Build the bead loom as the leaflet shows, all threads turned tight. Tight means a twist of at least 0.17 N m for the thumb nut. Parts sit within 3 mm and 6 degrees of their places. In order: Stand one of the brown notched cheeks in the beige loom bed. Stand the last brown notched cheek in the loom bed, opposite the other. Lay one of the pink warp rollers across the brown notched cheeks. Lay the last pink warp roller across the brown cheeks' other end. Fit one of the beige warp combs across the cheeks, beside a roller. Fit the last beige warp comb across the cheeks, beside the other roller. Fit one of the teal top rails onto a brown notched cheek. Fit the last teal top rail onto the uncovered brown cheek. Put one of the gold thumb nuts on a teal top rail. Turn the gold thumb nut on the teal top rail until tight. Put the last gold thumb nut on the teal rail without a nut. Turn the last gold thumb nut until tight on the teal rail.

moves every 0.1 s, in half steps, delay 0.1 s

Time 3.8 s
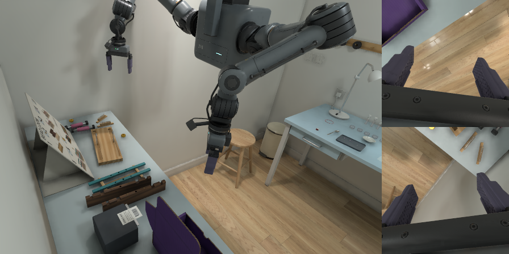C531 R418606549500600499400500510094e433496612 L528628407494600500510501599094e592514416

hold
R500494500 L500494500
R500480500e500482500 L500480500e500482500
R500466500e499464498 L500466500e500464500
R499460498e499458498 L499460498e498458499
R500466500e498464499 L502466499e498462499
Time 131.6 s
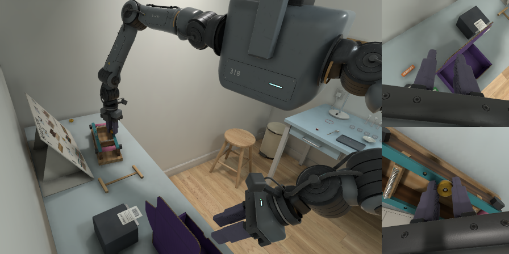C531 R417672505500600500589500455024e446534519 L523606328430571512517500599030e645566321

R501500502500608500500
R501500502500608500510
R501500502500608500507
R500500500499606498500
R500500500499572498500
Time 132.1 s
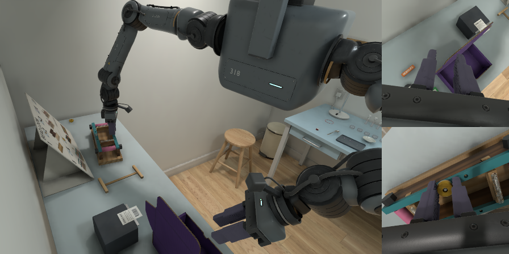C531 R416672506500600500507500400024e446534519 L523606328430571512517500599030e645566320

R502500499500526500500
hold
R500500500500500500500
hold
hold
R500500500500454500500
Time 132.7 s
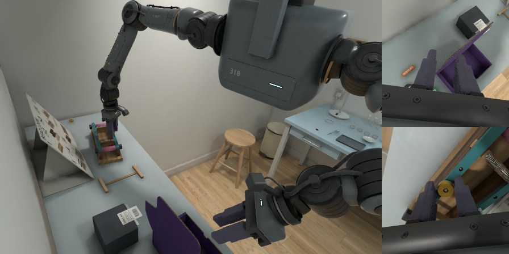C531 R417672506500600500475500403031e446534519 L523606328430571512517500599030e645566320

R500500500500408500500
R500500500500394500500
R500500500500392500500
R500500500500390500500
R500500500500392500500
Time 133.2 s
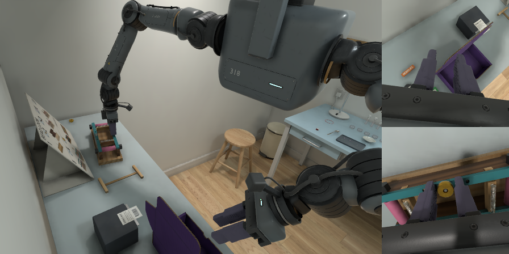C531 R417672506500600500549500413031e446534519 L523606328430571512517500599030e645566320

R500500500500392500500
R500500500500392500500
R500500500500392500500
R500500500500392500500
R500500500500392500500
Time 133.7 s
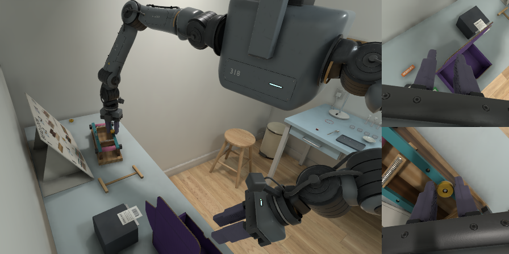C531 R417672506500600500600500498031e446534519 L523606328430571512517500599030e645566320

R498500499500392500500
R498500501500392500500e496496493 Le500500500
R500500500500392500500
R502500499500392500500
R499500498500394500500
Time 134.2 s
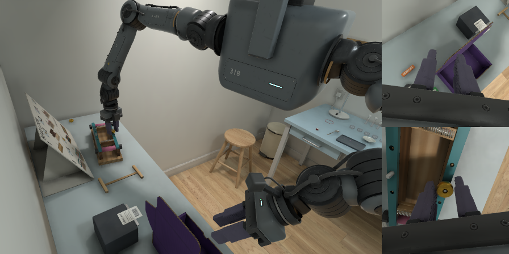C531 R417672506500600500552500585031e445533518 L523606328430571512517500599030e645566320

R500500500500392500500
R501500502500392500500
R500500500500392500500
R500500500500392500500
R500500500500392500500
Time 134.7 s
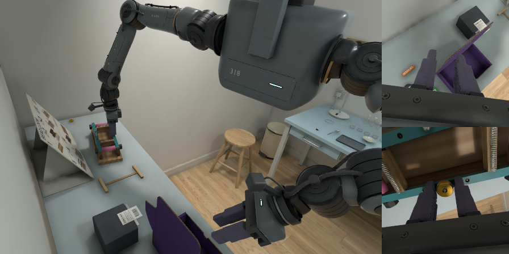C531 R417672506500600500453500588031e444533517 L523606328430571512517500599030e645566320

R500500500500392500500
R499500498500392500500
R500500500500392500500
R500500500499392498500
R500500500499394498469e493496490 Le500500500
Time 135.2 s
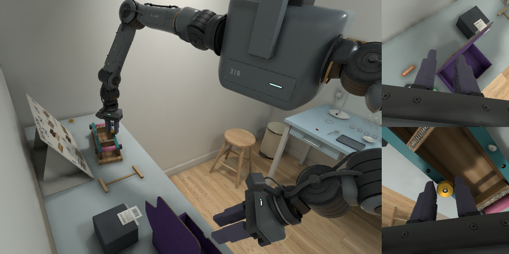C531 R417672506500600500400500504031e444533517 L523606328430571512517500599030e645566320

R500500500500404500500
R500500500500412500500
R500500500500454500500
R500500500500532500500
R500500500500588500500
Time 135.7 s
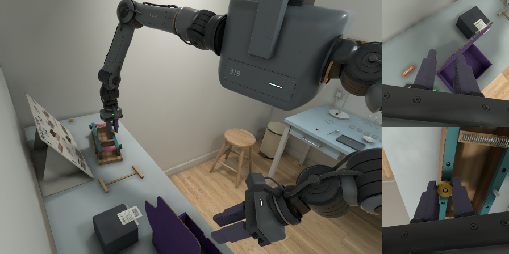C531 R417672506500600500428500431024e442532514 L523606328430571512517500599030e645566320

R500500500500606500500
R500500500500608500500
R500500500500608500500
R500500500500608500500
R500500500500608500500
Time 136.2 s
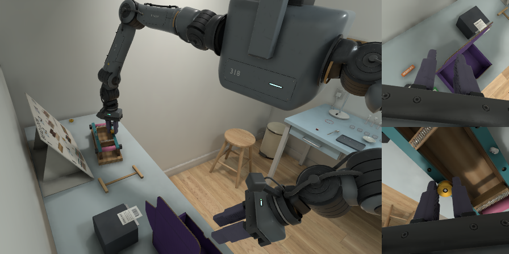C531 R417672506500600500402500519024e444533517 L523606328430571512517500599030e645566320

R500500500500608500500
R500500500500608500500
R500500500500608500500
R500500500500608500500
R500500500500608500500
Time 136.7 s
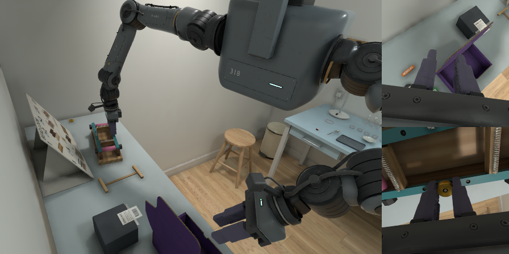C531 R417672506500600500467500594024e445533518 L523606328430571512517500599030e645566320

R500500500500608500500
R500500500500608500500
R500500500500608500500
R500500500500608500500
R500500500500608500500
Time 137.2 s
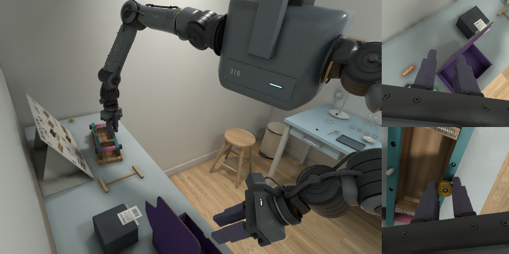C531 R417672506500600500565500576024e445534518 L523606328430571512517500599030e645566320

R500500500500608500500
R500500500500608500500
R500500500500608500500
R500500500500608500500
R500500500500608500500
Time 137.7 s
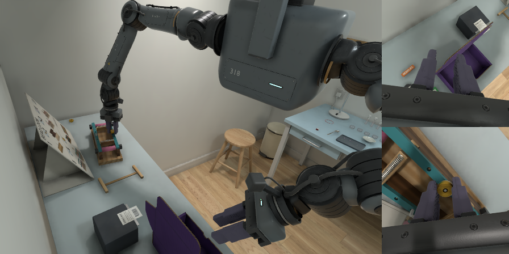C531 R417672506500600500598500483024e445534519 L523606328430571512517500599030e645566320

R500500500500608500500
R500500500500608500500
R500500500500608500500
R500500500500608500510
R500500500500608500507
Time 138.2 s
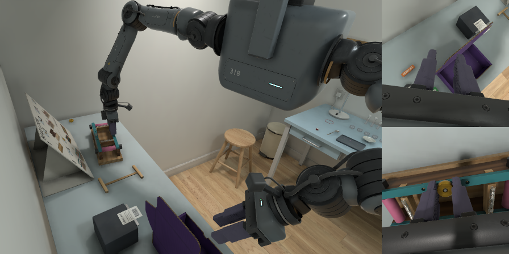C531 R417672506500600500535500406024e446534519 L523606328430571512517500599030e645566320

R500500500500588500500
R500500500500544500500
hold
hold
hold
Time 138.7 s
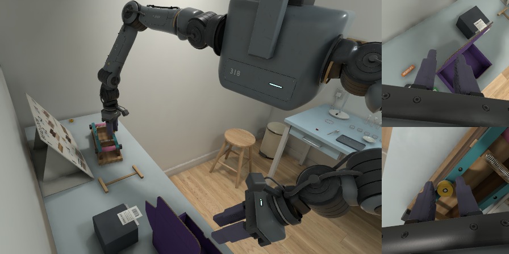C531 R417672506500600500475500403034e446534519 L523606328430571512517500599030e645566320

hold
hold
hold
hold
R500494500500484500500
R500488500500468500500
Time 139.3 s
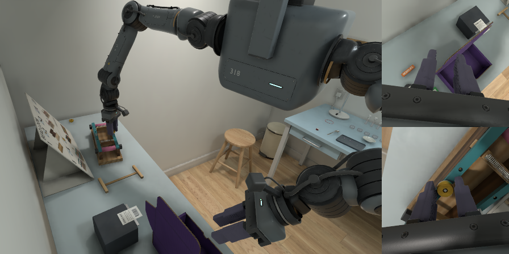C531 R417672506500600500477500403031e446534519 L523606328430571512517500599030e645566320

R500486500500462500500
R500486500500456500500
R500492500500434500500
R500498500500412500482
R500500500500400500500e493494492
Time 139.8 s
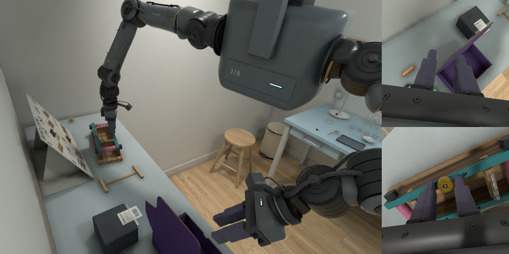C531 R417669506500600500528500404031e445531519 L523606328430571512517500599030e645566320

R500500500500398500500
R501500502500398500500
R499500498500398500500
R499500498500398500500
R500500500500398500500
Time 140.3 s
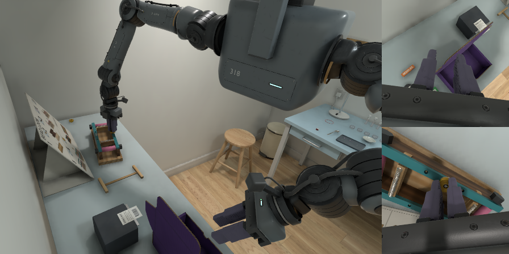C531 R417669506500600500595500470013e444530517 L523606328430571512517500599030e645566320

R500500500500398500500
R501500502500398500500
R500500500500398500500
R500500500500398500500
R500500500500398500500
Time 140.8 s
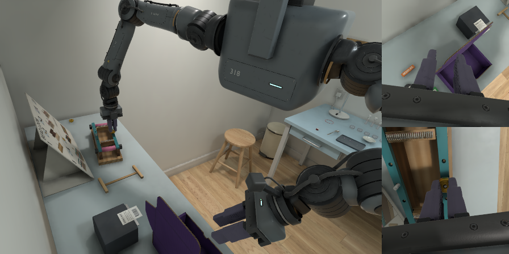C531 R417669506500600500578500563013e444529516 L523606328430571512517500599030e645566320

R500500500500396500500
R500500500500398500500e492492488
R500500500500398500500
R500500500500398500500
R500500500500398500500
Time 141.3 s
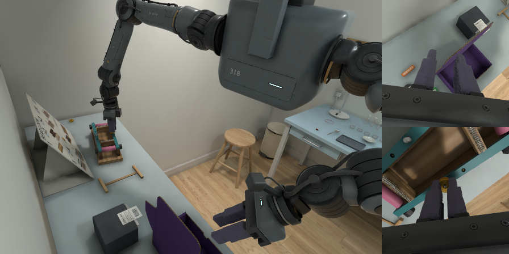C531 R417669506500600500490500600013e442528513 L523606328430571512517500599030e645566320

R500500500500398500500e487494479
R500500500500398500500e491494484
R499500498498396501500
R500500500500398500500e499498498
R500500500500398500500e501502502
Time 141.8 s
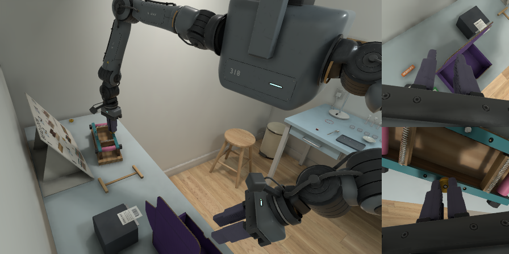C531 R417669506500600500411500546013e440527509 L523606328430571512517500599030e645566321

R500500500500398500500e500500500
R500500500500398500500e500500500
R501500502500398500500e500500500
R500498500500398500500
R500500500500408500500
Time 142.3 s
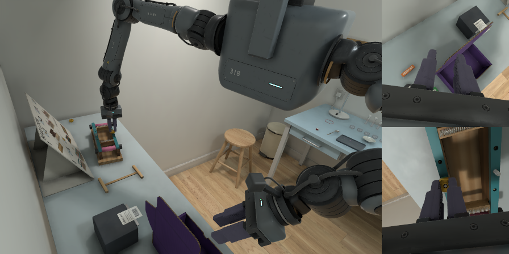C531 R417669506500600500412500452013e440527509 L523606328431571512517500599030e645566321

R500506500500458500500
R500510500500510500500
R500512500500534500500
R500516500500540500500
R500522500500540500500
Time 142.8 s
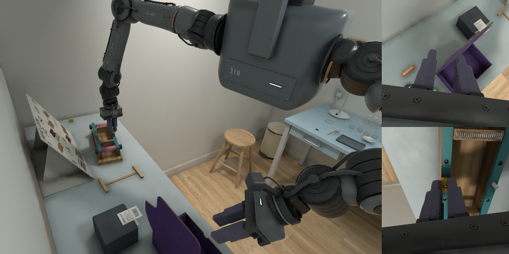C531 R417670506500600500420500441013e439527508 L523606328430571512517500599030e645566321

R500526500501546502500
R500526500501570502500
R500526500501592502500
R500526500501604502500
R500526500501606502500
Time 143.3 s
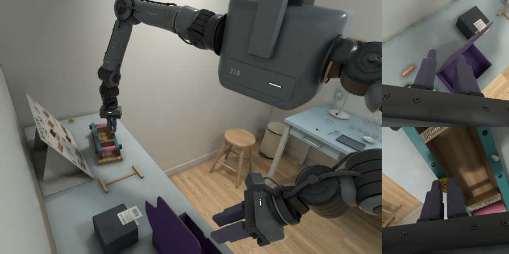C531 R417670506501600500400501500012e441528512 L523606328430571512517499599030e645566321

R500526500501606502500
R500526500501608502500
R500526500501608502500
R500526500501606502500
R500526500501606502500
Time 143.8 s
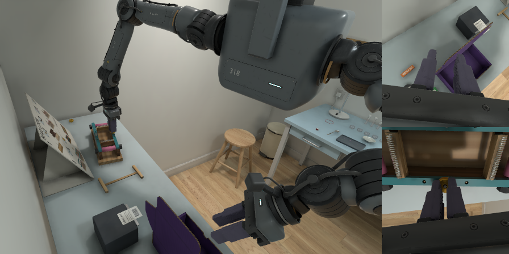C531 R417670506501600500447500584011e443529515 L523606328430571512517500599030e645566321

R500526500501608502500
R500526500501608502500
R500526500501606502500
R498526501501606502500
R498526501501608502500
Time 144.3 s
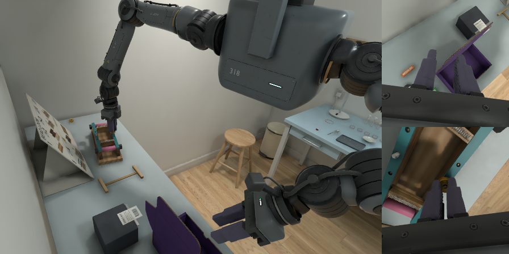C531 R417670506501600500542500591011e444530516 L523606328430571512517500599030e645566321

R498526501501608502500
R498526501501606502500
R498526501501608502500
R498526501501608502500
R504526501500608500500
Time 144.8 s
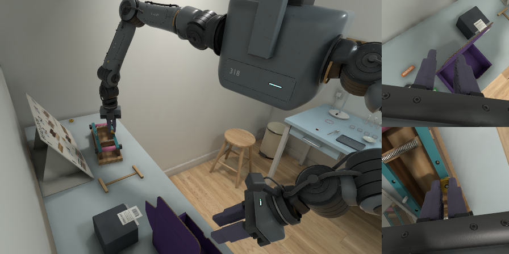C531 R416670506500600500599500514013e444531517 L523606328430571512517500599030e645566321

R506526500500600500500
R508522500500564500500
R509520502
R509520502500506500500
hold
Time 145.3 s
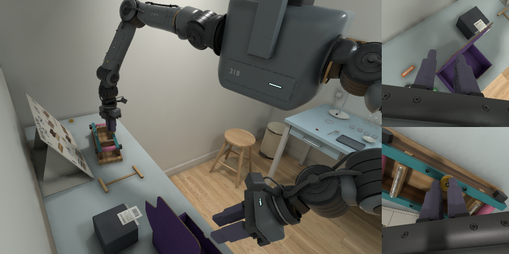C531 R415670505500600500591500458013e445531518 L523606328430571512517500599030e645566321

hold
R509508502500502500527
R511498503
R509496502
hold
hold
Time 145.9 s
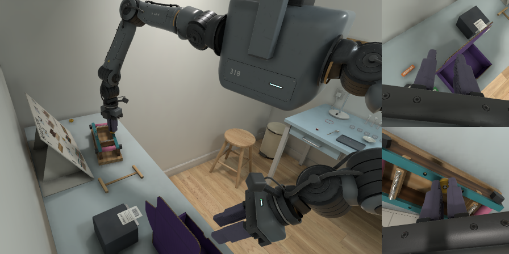C531 R417669506500600500590500457013e444530517 L523606328431571512517500599030e645566320

hold
hold
hold
R500484500
R500464500e490456480
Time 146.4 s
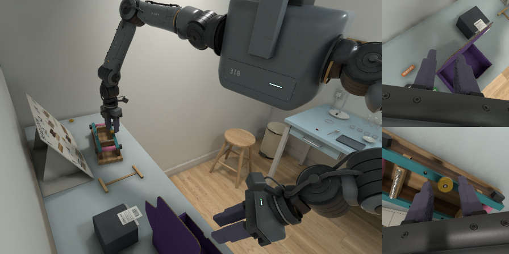C531 R417669506500600500590500457040e444530517 L523606328430571512517500599030e645566320

R498446501e489436472
R500440500e494434473
R500450500e497446478
R500466500
R502484501
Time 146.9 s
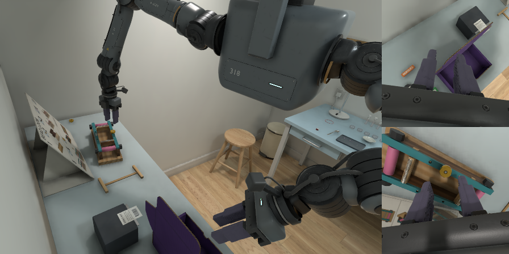C531 R417655505500600500590500457040e443515511 L523606328430571512517500599030e645566320

hold
hold
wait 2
B500499500
B505492500
B513481499
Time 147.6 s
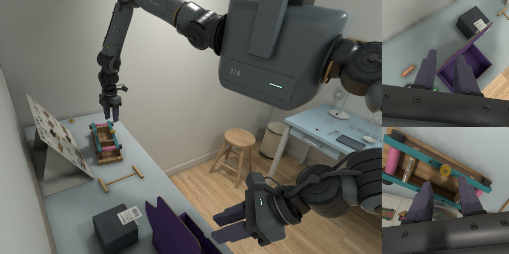C531 R417654506500600500590500457040e443512510 L523606328431571512517500599030e645566321

B521469498
B527460498
B530456499
B529457499
B524464499
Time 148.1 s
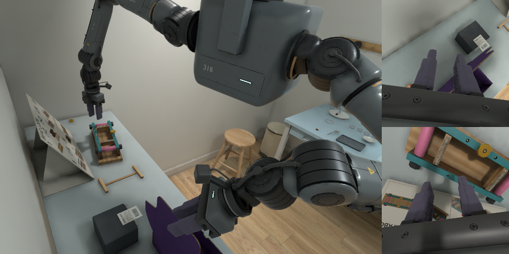C531 R393654509500600500590500456040e422512513 L498606331430571512517500599030e623566322

B517475499
B508488499
hold
hold
hold
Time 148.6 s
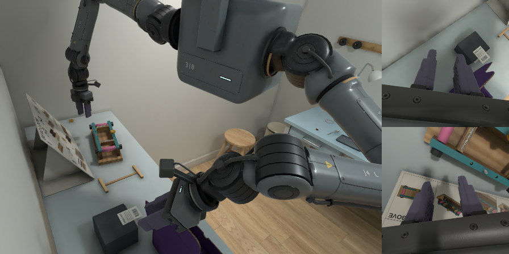C531 R382654511500600500590500456040e408512515 L487606332431571513517500598030e609566324

hold
hold
R500500500500454500500
R500500500500408500500
R500500500500394500500e488492474
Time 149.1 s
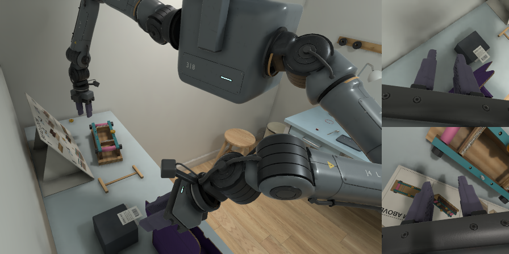C531 R382654511500600500598500479040e408512514 L487606332431571513517500598030e609566324

R501502502500400500500
R494506508503434503500
R486510517509470508500
R481518527512482513500
R475522535515480516500
